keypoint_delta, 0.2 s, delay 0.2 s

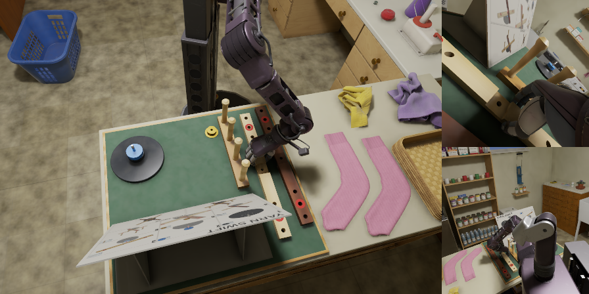R 157 808 429, -1 100 0, -96 -1 -27, 30, tips 13 14 104, 18 57 105, 4 57 105, -10 57 102, -23 54 92. Base. Camera 1678, 4 86 51, 100 -4 0

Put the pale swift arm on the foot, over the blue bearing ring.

R499423504487499496515499504t502528492i499484495m500493498r500494498l500500500
